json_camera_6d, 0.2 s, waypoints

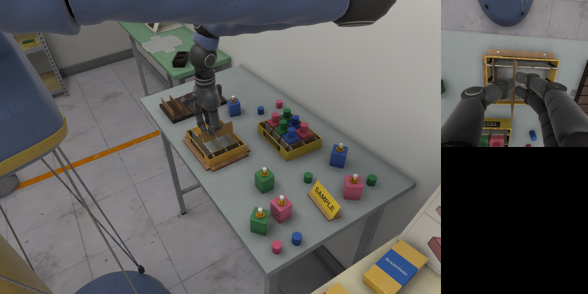R -36 -60 1067, 4 72 69, -49 -59 64, 0, tips 0 -10 176, 15 9 177, -15 9 177. Base. Camera 748, -8 -76 -65
{"arm": {"position": [-0.036, -0.060, 1.067], "rotation": [-0.871, 0.368, -0.327, -0.490, -0.588, 0.644], "gripper": 0.000, "thumb": [0.000, -0.010, 0.176], "index": [0.015, 0.009, 0.177], "middle": [-0.015, 0.009, 0.177]}, "base": [0.000, 0.000, 0.000]}

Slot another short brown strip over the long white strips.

{"arm": {"position": [-0.034, -0.056, 1.070], "rotation": [-0.871, 0.367, -0.327, -0.490, -0.595, 0.637], "gripper": 0.000, "thumb": [0.000, 0.007, 0.168], "index": [0.015, -0.004, 0.171], "middle": [-0.015, -0.004, 0.171]}, "base": [0.000, 0.000, 0.000]}
